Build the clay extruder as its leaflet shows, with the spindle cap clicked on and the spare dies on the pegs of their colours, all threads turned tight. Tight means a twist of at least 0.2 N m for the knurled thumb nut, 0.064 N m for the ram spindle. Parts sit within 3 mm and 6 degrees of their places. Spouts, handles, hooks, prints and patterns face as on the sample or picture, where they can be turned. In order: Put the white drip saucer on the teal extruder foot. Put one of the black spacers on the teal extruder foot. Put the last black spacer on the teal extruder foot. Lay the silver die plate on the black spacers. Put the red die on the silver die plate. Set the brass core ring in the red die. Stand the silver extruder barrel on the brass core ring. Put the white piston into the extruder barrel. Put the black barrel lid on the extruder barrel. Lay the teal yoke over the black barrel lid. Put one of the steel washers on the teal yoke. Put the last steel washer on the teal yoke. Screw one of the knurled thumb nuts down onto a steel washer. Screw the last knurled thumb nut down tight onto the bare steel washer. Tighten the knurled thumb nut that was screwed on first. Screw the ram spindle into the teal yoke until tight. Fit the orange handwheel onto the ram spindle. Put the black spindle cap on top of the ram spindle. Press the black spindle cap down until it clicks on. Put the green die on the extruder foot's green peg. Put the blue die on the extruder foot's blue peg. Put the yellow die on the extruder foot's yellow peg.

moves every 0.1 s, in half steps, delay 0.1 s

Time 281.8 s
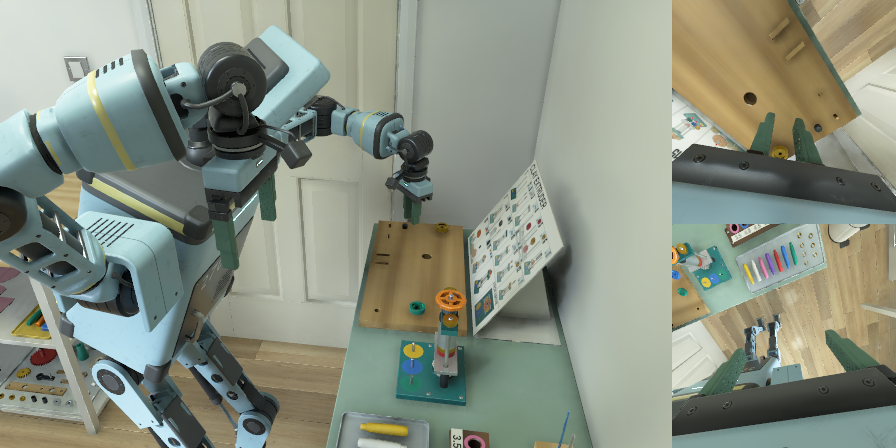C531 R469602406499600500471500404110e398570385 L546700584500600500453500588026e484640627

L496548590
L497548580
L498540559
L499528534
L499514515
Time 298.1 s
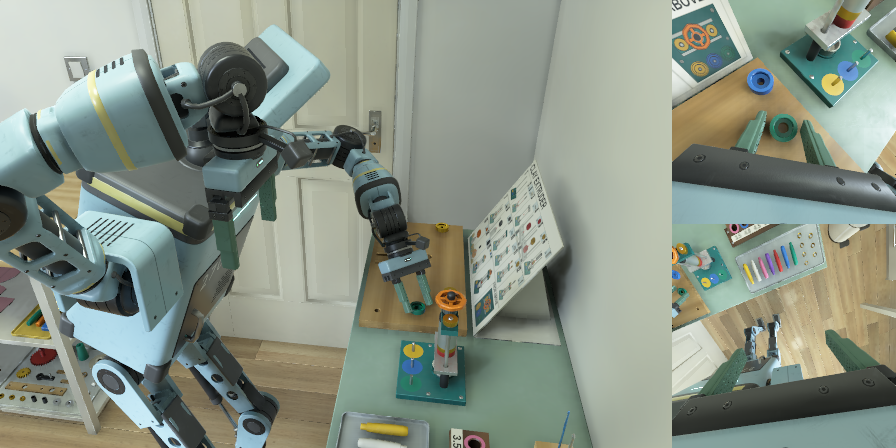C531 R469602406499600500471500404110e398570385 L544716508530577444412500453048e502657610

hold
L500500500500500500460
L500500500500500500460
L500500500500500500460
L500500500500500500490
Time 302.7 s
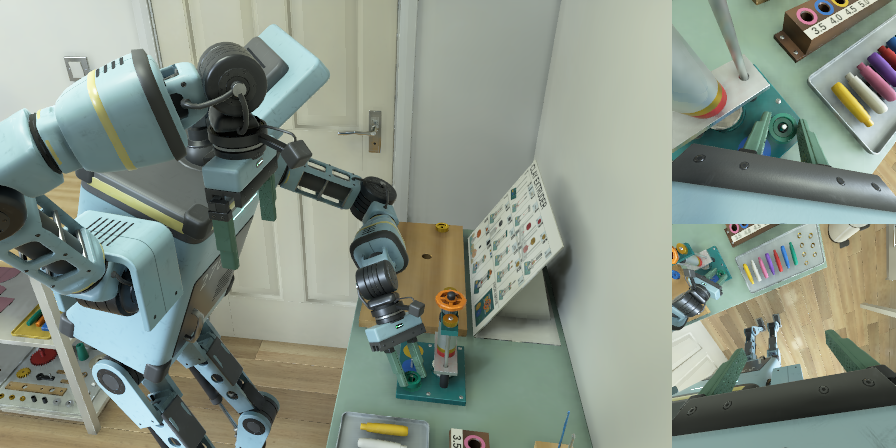C531 R469602406499600500471500404110e398569385 L534718454533577445414500449037e518672561

hold
L500504500500500500510
L500504500500500500507
L500504500
hold
hold
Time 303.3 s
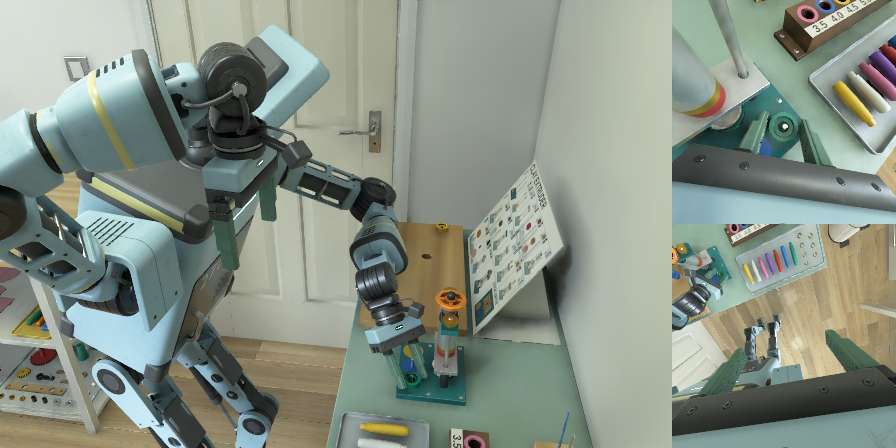C531 R469602406499600500471500404110e398570385 L534719454533577445414500449044e518673561

hold
L492484512
L483468524e507482524
L475456527e508476526
L473452529
L483448541500502500500
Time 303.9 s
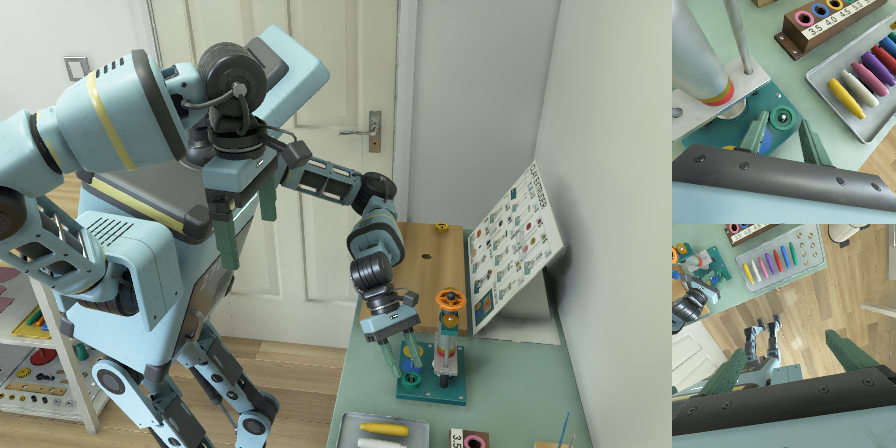C531 R469602406499600500471500404110e398570385 L531713457533577445414500449044e519670565

L501448558
L527464573
L552482580500502500505
L567498581e481466583
L573506577500502500500
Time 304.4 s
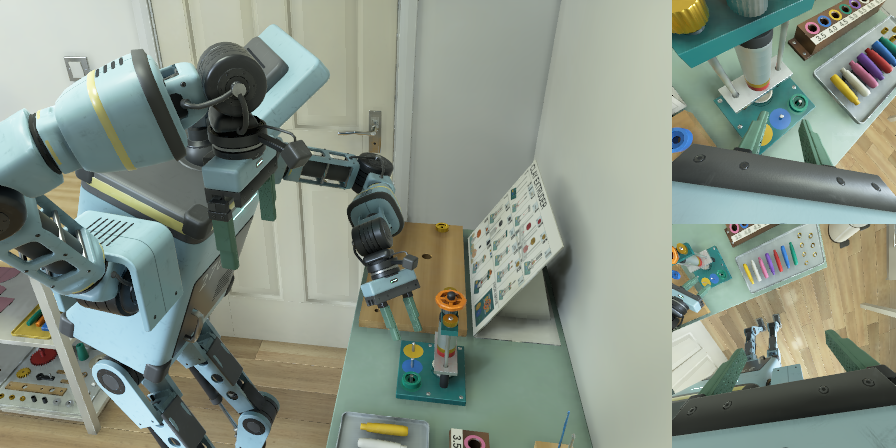C531 R469602406499600500471500404110e398570385 L534703474532577444413500450048e517663582

L575514575500504500500
L576520574
L571526570
L563528561
L544524543500502500500
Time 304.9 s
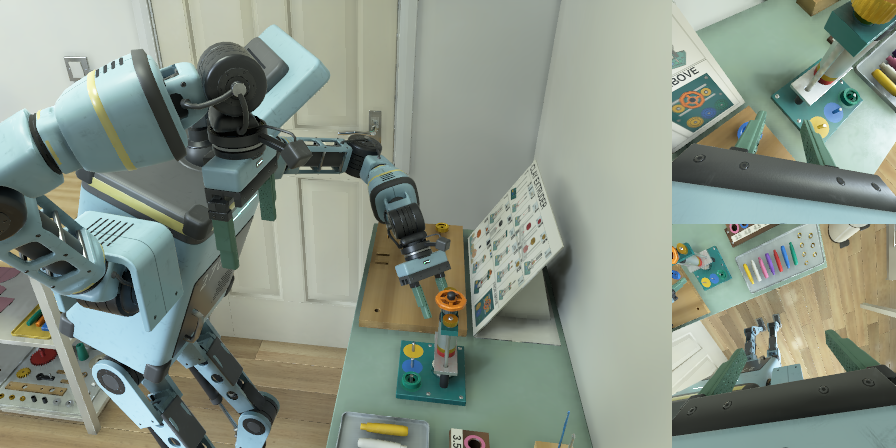C531 R469602406499600500471500404110e398570385 L554707493531576443412500452049e511657597

L526518528
L511510512
L503504503
hold
hold
hold
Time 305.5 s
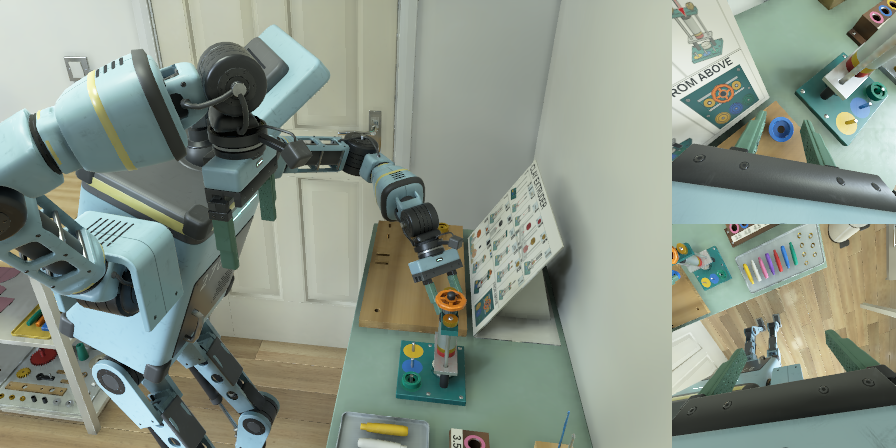C531 R469602406499600500471500404110e398570385 L561711500530576443412500453049e510657600

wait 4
L500516500
L500530500e501504496
L500530500
L500516500
L498510499
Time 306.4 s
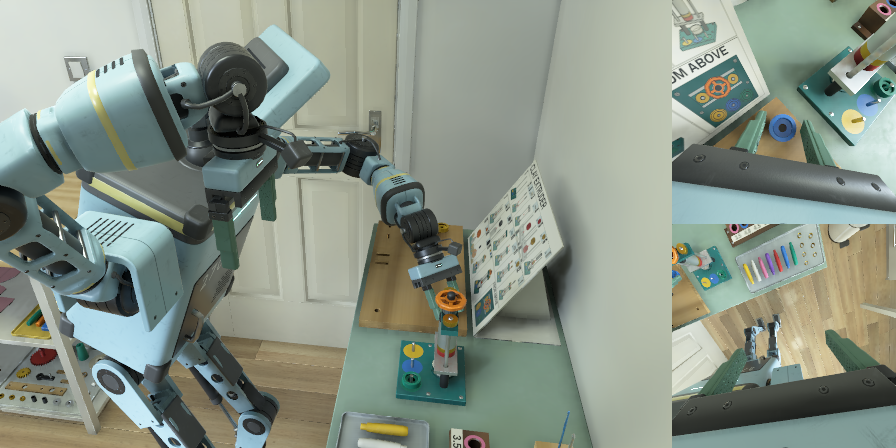C531 R469602406499600500471500404110e398570385 L561715500530576443412500453049e510658599

L500502500
hold
L500500500500500500460
L500500500500500500460
L500500500500500500460
